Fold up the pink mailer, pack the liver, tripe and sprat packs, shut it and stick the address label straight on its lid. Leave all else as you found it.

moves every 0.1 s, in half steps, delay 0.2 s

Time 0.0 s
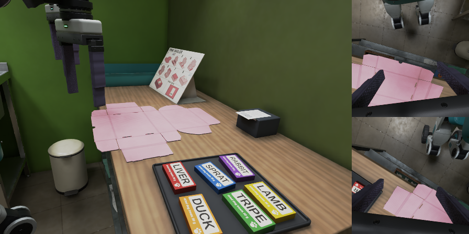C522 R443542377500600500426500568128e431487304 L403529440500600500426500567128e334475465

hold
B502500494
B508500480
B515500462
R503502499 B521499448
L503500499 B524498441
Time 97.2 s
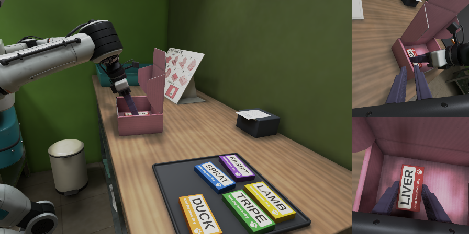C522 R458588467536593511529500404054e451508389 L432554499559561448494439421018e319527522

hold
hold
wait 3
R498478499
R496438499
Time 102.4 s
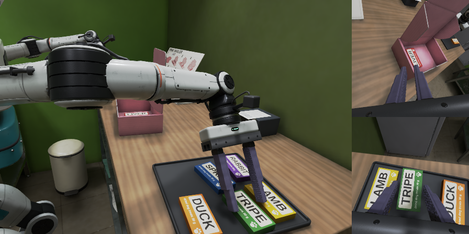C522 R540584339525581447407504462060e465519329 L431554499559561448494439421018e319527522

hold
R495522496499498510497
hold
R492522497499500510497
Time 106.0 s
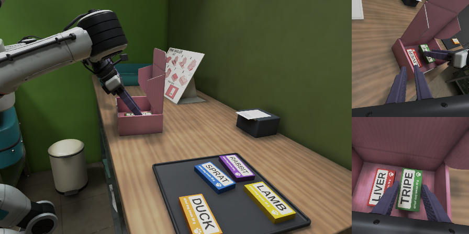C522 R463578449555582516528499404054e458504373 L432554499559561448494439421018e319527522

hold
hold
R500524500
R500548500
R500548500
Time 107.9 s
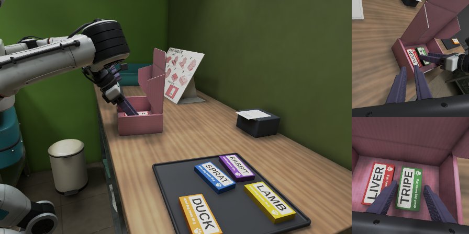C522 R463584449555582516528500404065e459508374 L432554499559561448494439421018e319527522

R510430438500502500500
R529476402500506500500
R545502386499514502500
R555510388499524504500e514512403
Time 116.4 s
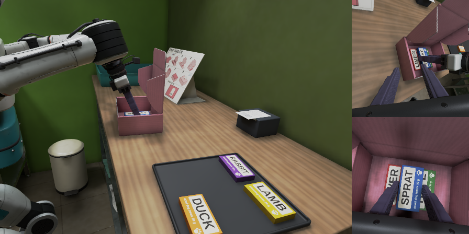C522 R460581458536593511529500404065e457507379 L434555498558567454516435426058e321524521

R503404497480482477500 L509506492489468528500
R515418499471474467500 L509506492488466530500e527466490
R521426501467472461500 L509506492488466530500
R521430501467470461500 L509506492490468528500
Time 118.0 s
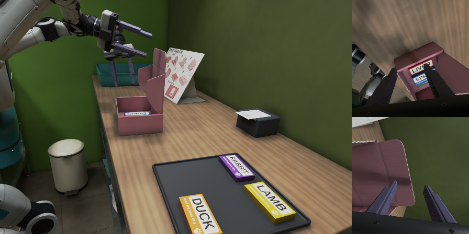C522 R472512460596526514528406479065e429475382 L441560490519593469598484511065e354505508

R551480519484484480500 L525532494494488511500
R563508521494494492500 L530540498498492506500
R544516515 L522528499
R514506503500500500500
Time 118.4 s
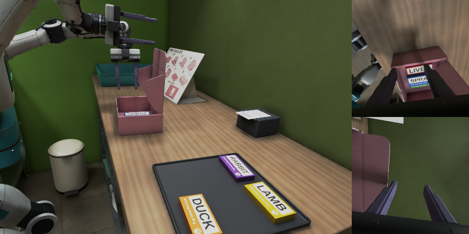C522 R479501464596507528507400501065e430473375 L445564488511593466596499528065e363507503

hold
hold
R502502501 L502502501
hold
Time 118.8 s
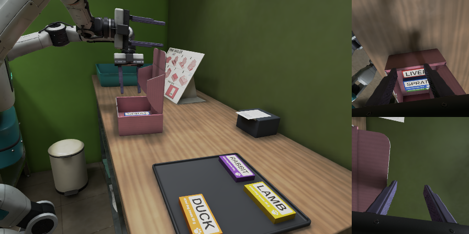C522 R485503465596507529506400502065e433474376 L448568487511593466596500529065e366509501

hold
L499500502
hold
hold
hold
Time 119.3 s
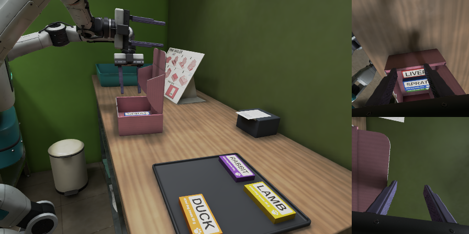C522 R485503465596507528506400502065e433475376 L448568488511593466596500529065e366510501

R506510502500500500493 L500514500
R511520504 L499528502
R509522503 L499534504
R502516501 L499530504
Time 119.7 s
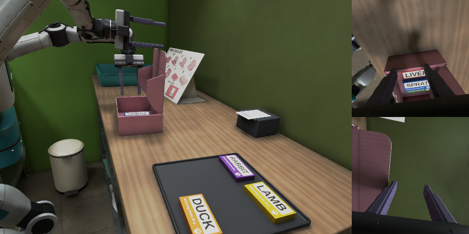C522 R486505466596507528506400502065e433475376 L448570488511593466596500529065e366510501

R489508496e493496502 L499524504
R480508496e488492498
R477508494e490492499
R477508494e492494499 L499524504
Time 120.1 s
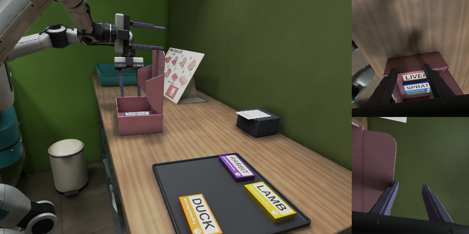C522 R484507465596506529506400501058e433476377 L448572488511593464596500529064e366512502

R475510494e490494499
R473510493
R471510492
R469512492
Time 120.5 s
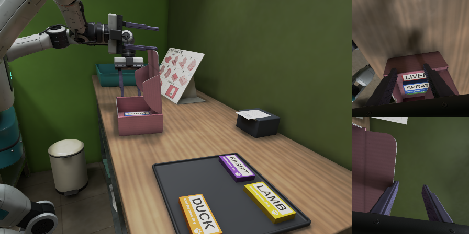C522 R479507464596506529506400501057e431474377 L448572488511593464596500529064e366512502

R471518492
R475524494
R479532495
R482540496
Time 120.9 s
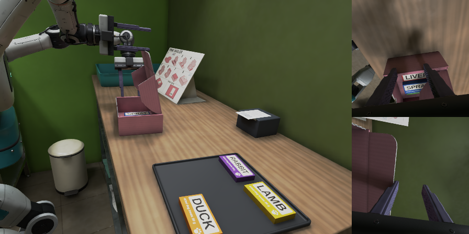C522 R472509461596505528505400501057e429473378 L448572488511593464596500529064e366512502

R490548499
R496556501
R497562501
R497550501499500504500
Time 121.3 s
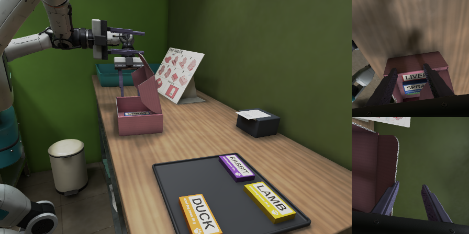C522 R467513460596505528505400501056e427473380 L448572488512593464596500530064e366512502

R496544501497500509500
R496546501495500515500 L499524504
R497540501494498525500
R503534503490498535500
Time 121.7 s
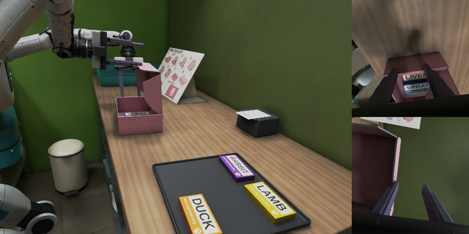C522 R466523459595510528509400503057e428476383 L448572488511593464596500530064e366512502

R507526504487500538500
R507522504487500538500
R507520504489500539500
R507520504489500539500
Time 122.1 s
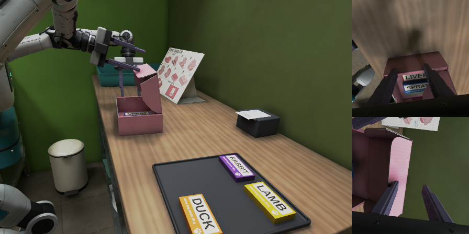C522 R466528459591530527529405509058e433477379 L448572488511593464596500530064e366512502

R505520504489498539500
R503520503489498539500
R503520503487500538500
R503520503487500538500
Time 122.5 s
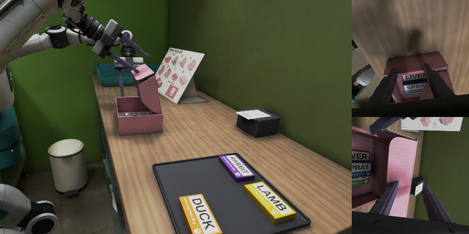C522 R466531460577559523557420517058e439479375 L448572488511593464596500530064e366512502

R499522502489500539500
R496526501489500539500
R494528500490498537500
R492528499490498535500
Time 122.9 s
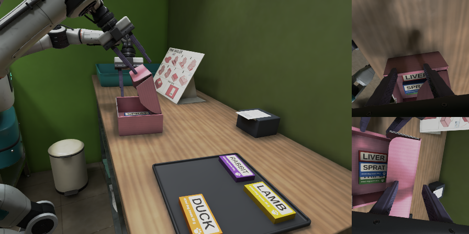C522 R466535460557580517577441523058e443483375 L448572488511593464596500530064e366512502

R482536496492500523500e507512504
R471546492
R468552494499500502500
R470554494
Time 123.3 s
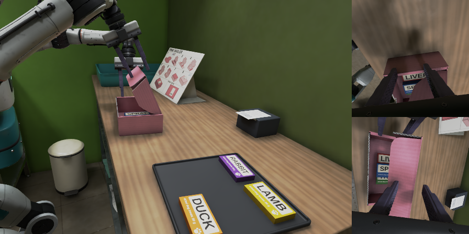C522 R462541458540591512587459526058e446488377 L448572488511593464596500530064e366512502

R474556495
R479558495
R482562496
R486562497
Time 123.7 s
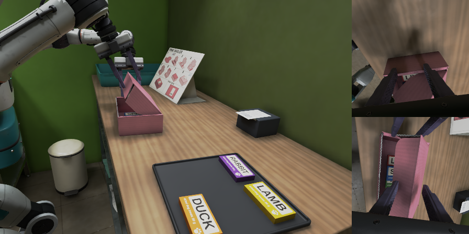C522 R455551457539591512587459526058e448489376 L448572488511593464596500530064e366512502

R488562498499500504500
R492562497497500508500
R500542500
R504520501499500504500
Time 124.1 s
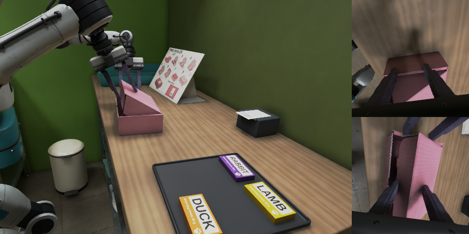C522 R452561456539591512588459526059e449492377 L448572488511593464596500530064e366512502

hold
hold
R496508499494502517505
R489508496489502532500
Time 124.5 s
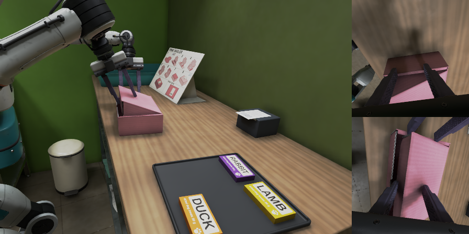C522 R451566455537592511588461527059e451494377 L448572488511593464596500530064e366512502

R485508495489500539500
R485508495489500539500
R487512496490500537500
R486516497489500534500
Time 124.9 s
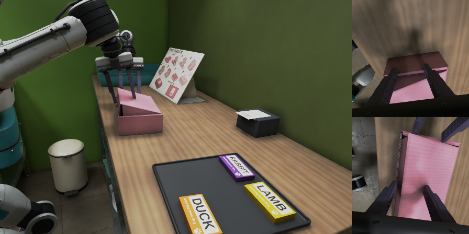C522 R448566454517598505594483528065e453498377 L448572488511593464596500530064e366512502

R490526499490500528500
R492534499494500523500
R494526500497500514500
hold
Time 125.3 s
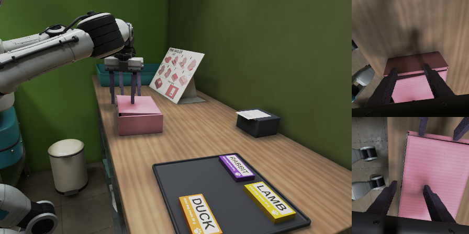C522 R446570454494600498596506529064e455505380 L448572488511593464596500530064e366512502

hold
R497472501497500501482 L500506500
R506440500 L500484500
R544436494504498489500e491462484 L501448504
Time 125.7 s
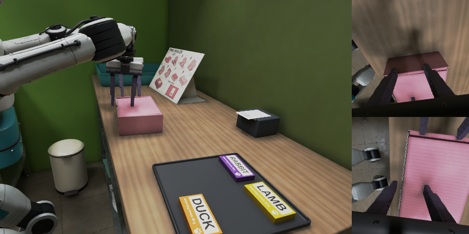C522 R446571453491600498595509528064e456507380 L448572488511593464596500529064e366512502

R583458486510498476500 L499422508
R609482484513498468500 L498448506
R620500483512496464500 L499484502
R621504484512496464500
